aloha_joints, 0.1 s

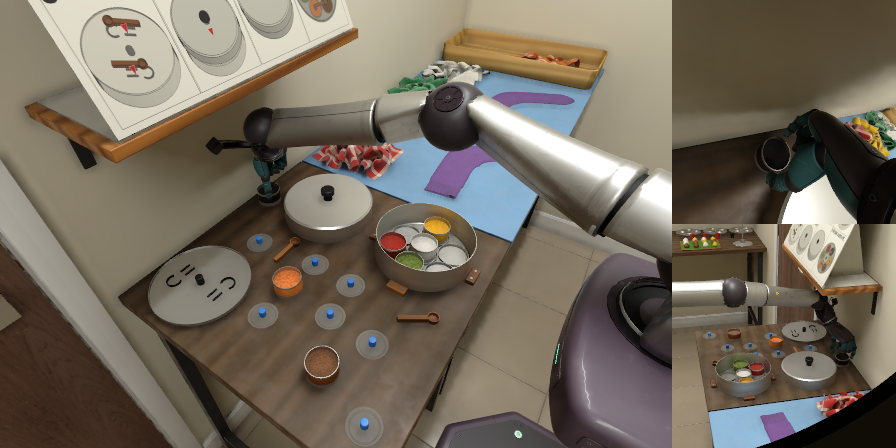R joints 15 86 56 33 -94 59 70, 824 -92 891, 0 0 -100, 72 -70 0, 43, tips 15 7 124, 15 86 125, 6 44 74, -10 40 66, -22 39 59. Torso joints 743. Base. Camera 226 444 1465, 44 -60 -67, -82 -57 -3
[0.270, 1.496, 0.970, 0.571, -1.638, 1.021, 1.229, 0.44, 0.015, 0.007, 0.124, 0.015, 0.086, 0.125, 0.006, 0.044, 0.074, -0.010, 0.040, 0.066, -0.022, 0.039, 0.059, 0.743, 0.000, 0.000, 0.000]

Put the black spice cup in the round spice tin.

[0.262, 1.520, 0.959, 0.552, -1.639, 1.003, 1.233, 0.37, 0.015, 0.012, 0.124, 0.015, 0.081, 0.125, 0.006, 0.044, 0.074, -0.010, 0.040, 0.066, -0.021, 0.039, 0.059, 0.743, 0.000, 0.000, 0.000]
